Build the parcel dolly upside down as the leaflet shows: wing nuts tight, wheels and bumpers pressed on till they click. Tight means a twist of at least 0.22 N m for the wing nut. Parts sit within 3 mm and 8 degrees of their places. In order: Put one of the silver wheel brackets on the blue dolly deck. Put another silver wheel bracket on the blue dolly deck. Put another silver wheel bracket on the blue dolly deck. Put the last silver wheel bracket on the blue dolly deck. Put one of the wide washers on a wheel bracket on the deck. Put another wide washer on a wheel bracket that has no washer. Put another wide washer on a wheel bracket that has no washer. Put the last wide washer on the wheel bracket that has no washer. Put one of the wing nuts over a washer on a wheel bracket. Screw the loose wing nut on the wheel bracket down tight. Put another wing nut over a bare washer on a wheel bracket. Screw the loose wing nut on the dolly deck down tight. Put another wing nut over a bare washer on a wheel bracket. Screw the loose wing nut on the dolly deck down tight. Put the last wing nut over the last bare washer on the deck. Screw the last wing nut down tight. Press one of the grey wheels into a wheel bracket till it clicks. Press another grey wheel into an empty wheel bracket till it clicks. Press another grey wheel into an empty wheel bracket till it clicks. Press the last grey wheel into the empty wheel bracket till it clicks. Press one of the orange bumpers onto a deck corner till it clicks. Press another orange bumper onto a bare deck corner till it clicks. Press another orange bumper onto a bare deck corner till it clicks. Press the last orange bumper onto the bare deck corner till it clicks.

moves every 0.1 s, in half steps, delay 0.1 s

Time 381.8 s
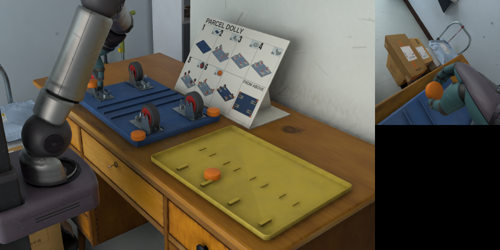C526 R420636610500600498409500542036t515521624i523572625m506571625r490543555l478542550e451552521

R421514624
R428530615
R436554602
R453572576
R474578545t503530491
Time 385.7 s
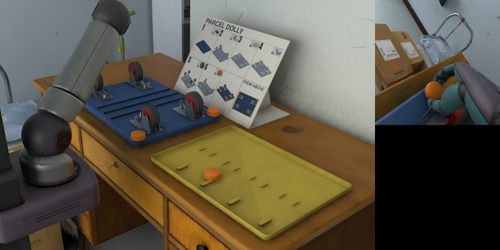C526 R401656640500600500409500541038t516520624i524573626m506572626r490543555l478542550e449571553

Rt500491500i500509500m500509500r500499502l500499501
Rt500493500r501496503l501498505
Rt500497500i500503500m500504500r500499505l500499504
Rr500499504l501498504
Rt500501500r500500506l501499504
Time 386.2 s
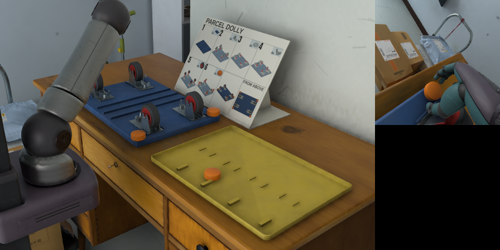C526 R401655640500600500409500541055t515512624i524582626m506581626r490540559l478540554e449571553

R501484494t500501500l501499504
R503460490i500499500
R511434475500504500500r500500502
R527414451502508498500l500500501
R545412423504510499500t500499500i500501500m500501500
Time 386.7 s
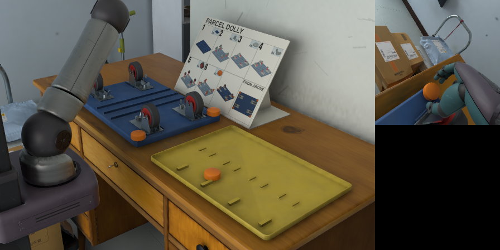C526 R401650639500600500409500541053t515513624i524581626m506581626r490540565l479539559e449568551

R560424397505514497500
R568444382505516497500
R572462372505518497500e481426358
R575476367505518497500e467432358
R577484365505518497500e450440362
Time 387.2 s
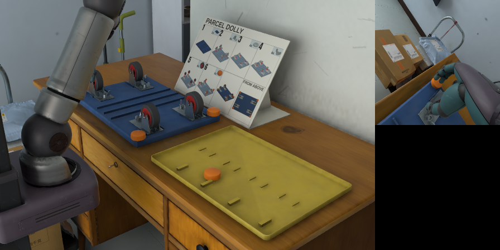C526 R413636621502600504413500550055t515512624i524581626m506582626r490540566l479539560e449553527

R579492365503518496500e433448372
R581498366503518496500e409456385
R580500368503518496500
R582500368505518497500
R586500370505518497500
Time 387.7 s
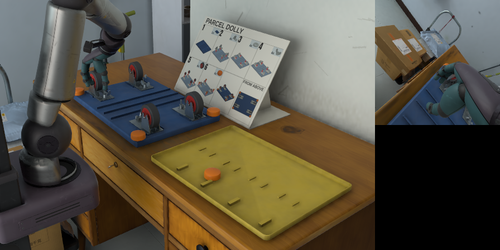C526 R428634595505600506420500560055t515512624i524581626m506582626r490540566l479539560e435542501

R590500373505518497500
R591500377505518497500
R595498380505518497500
R599498382505518495500
R601498382503518494500
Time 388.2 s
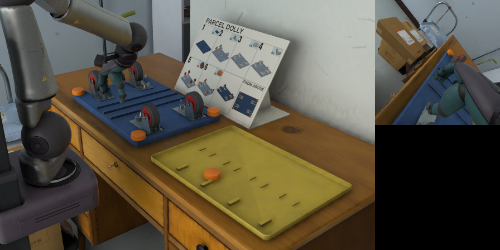C526 R446635570509599509428500570055t515512624i524581626m506582626r490540566l479539560e409540496

R604498385503518494500
R608498387503518494500
R612498388503518496500
R614498390503518494500
R615500393503518494500
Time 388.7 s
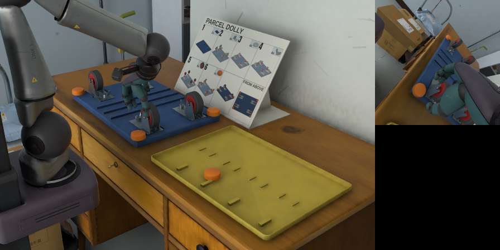C526 R467634548513599511438500578055t515512624i524581626m506582626r490540566l479539560e409540497

R617502397503518494500
R617506399503518494500
R617510399503518494500
R614518400501518494500e587514451
R614528402501518494500
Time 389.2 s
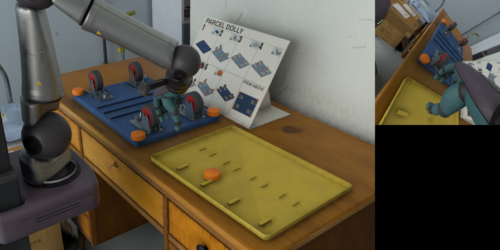C526 R490635528518598512448499585055t515512624i524581626m506582626r490540566l479539560e423540492

R610544406501518494500
R600564415501516494500
R578578432501512494500
R551582454501508496500
R528568475
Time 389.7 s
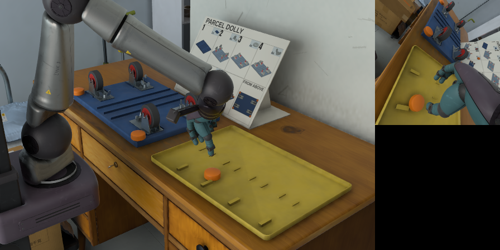C526 R512644510522597510458500591055t515512624i524581626m506582626r490540566l479539560e442545481

hold
hold
R500506498
hold
R498500500
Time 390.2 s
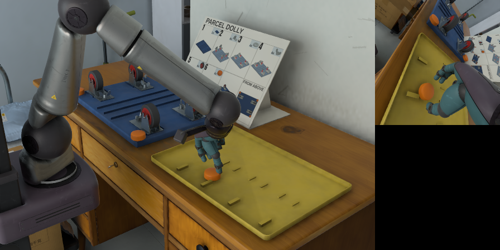C526 R515653507523597510460500591055t515512624i524581626m506582626r490540566l479539560e448548478

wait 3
R498498502
hold
hold
R498514502
R497530504502502500500
R497540504
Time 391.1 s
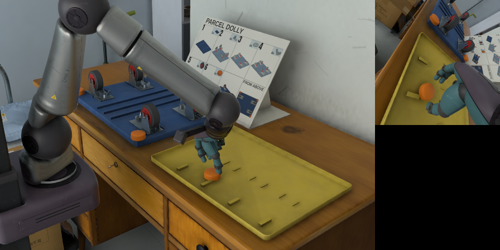C526 R515654507523597510460500591055t515512624i524581626m506582626r490540566l479539560e449549478

R500542502
R500528500
R500516500
hold
hold
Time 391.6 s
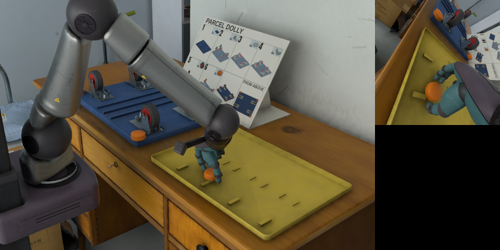C526 R515660508523597511460499592055t515512624i524581626m506582626r490540566l479539560e453551476

R498500500
Rt500512500i500488500m500488500
hold
Rt500507500i500492499m500492499
Rt500510498i499496498m500496498r500500499l500500499
Rt502525493i498490497m500490496r500500497l500500498
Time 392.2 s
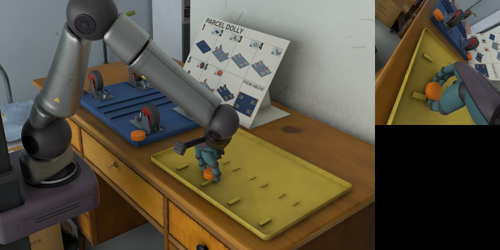C526 R515660508523597511460499592039t515519625i524573626m506573626r490540566l479539560e453551476

Rt503533490i498485497m500486495l501500497
Rt502524493i499487497m500488496r500500497
Rt502525493i499485497m500486496r500500497l501501497
Rr500500497
Rr500500497l500500498
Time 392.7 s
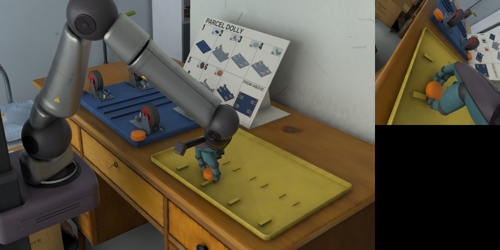C526 R515660508523597511460499592036t515522624i524573625m506573625r490540562l479539556e453551476

Ri498486497r500500497l500500498
hold
Rr500501498l500501498
hold
hold
Rr499501499l500501499
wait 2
R498476500r500501499
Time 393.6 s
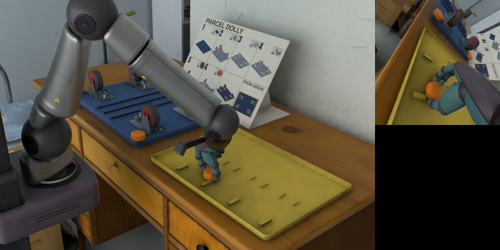C526 R515660508523597511460499592036t515522624i525573625m506572625r490542557l478541551e453551476

R498450502
R496414512
R495390524
R490378543500498500500
R487378563
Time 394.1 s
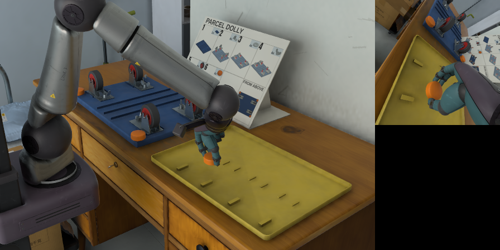C526 R515647510523597511460499592036t515522624i525573625m506572625r490542556l478541551e446547479

R484390587500496500500t502529490i497484496m500485494r500501500
R482406605500496500500t503533489i497482496m499483494
R480426620500496500500t502526492i498486497m500487495
R476444630500496500500m500487496
R476460636500496500500
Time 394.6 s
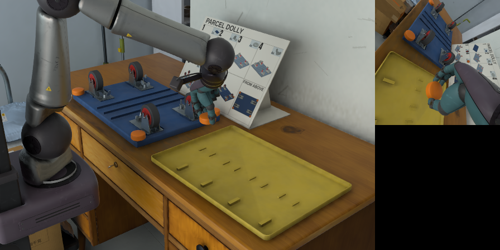C526 R512628529523597511458500591036t515522624i524573625m506572625r490543556l478541551e436543487

R475472640500494500500t502525493
R475484642
R475492642500494500500i498487497m500488496
R472496644t502528491i498485496m500486495
R471498643502494498500t503531490i498483496m500484495
